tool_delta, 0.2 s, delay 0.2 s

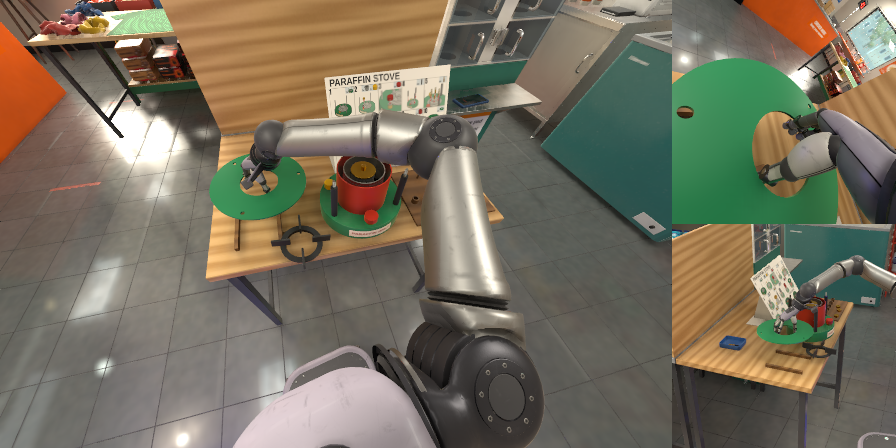R -203 434 425, 0 100 0, -79 0 62, 70, tips 14 5 107, 18 87 105, 4 88 106, -10 90 102. Base. Head -22 55. Camera 561, 0 82 57, 100 0 0

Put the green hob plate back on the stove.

R436436423501499525511t509457481i500502500m495529486r499517492 B500500500 E500500
